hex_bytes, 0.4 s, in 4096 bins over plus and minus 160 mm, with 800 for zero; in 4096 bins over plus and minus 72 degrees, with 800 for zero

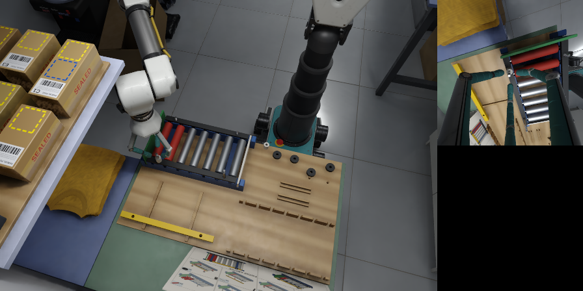R -207 859 466, -1 100 -1, 88 1 47, 33, tips 0 -23 199, 20 12 199, -20 12 199. Base. Camera 1765, -1 87 49, 100 2 0

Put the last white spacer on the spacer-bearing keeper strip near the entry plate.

6EFBA48257FF7FF754CE38007F4801800800800800800800800800800
